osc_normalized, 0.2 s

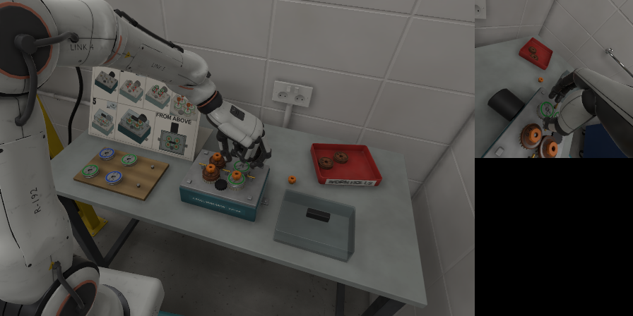R 531 -222 131, -1 -1 -100, 2 -100 1, 52, tips 21 30 177, 34 103 178, 9 102 178, -15 60 80, -31 59 73. Base. Camera -70 -294 699, 72 10 -68, 18 -98 4

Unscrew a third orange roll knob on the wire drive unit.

[-0.030, 0.048, 0.092, -0.002, -0.005, -0.423, 0.24, 0.000, 0.000, 0.000, 0.000, 0.000, 0.000, 0.000, 0.000, 0.000, 0.004, -0.013, 0.041, -0.001, -0.007, 0.035, 0.000, 0.000, 0.000]
